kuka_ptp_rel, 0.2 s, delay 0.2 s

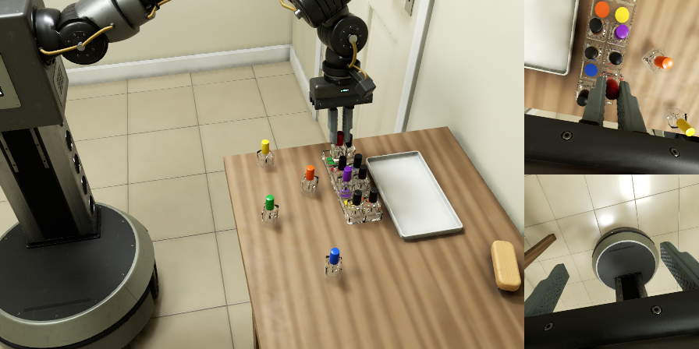R joints 143 -7 -129 87 -45 54 -172, 502 1 184, 0 0 -100, 0 -100 0, 110. L joints 4 117 -20 79 -66 31 84, 357 742 100, 23 0 -97, 0 -100 0, 14. Torso joints 559. Camera 1128 455 789, -70 12 -70, 18 98 -2

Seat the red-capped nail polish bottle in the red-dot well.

L: PTP_REL {A1 0.26, A2 -0.41, A3 -0.37, A4 0.05, A5 0.16, A6 -0.37, A7 -0.10}
L: GRIP(0.4)
